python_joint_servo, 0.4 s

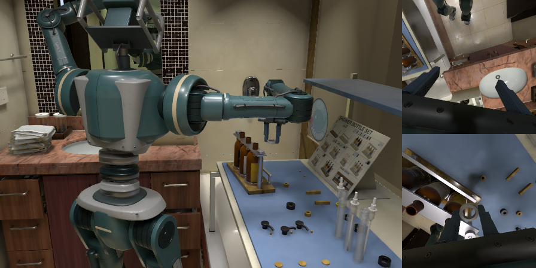R joints 87 65 -84 95 -91 93 35, 468 -368 1066, -1 0 -100, -9 -100 0, 35. L joints -16 142 54 89 143 -109 42, 347 231 1414, 0 0 -100, 0 100 0, 110. Torso joints 491. Base. Camera -816 -667 1462, 87 41 -28, 43 -90 0
right.servo_j([1.515, 1.131, -1.473, 1.659, -1.589, 1.625, 0.615])
right.gripper.move(0.035)
left.servo_j([-0.274, 2.482, 0.939, 1.551, 2.496, -1.908, 0.726])
left.gripper.move(0.110)
torso.move(0.491)
base.move(0.000, 0.000, 0.000)

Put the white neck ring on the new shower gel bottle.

right.servo_j([1.567, 0.919, -1.488, 1.617, -1.567, 1.655, 0.786])
right.gripper.move(0.032)
left.servo_j([-0.274, 2.482, 0.939, 1.553, 2.497, -1.906, 0.727])
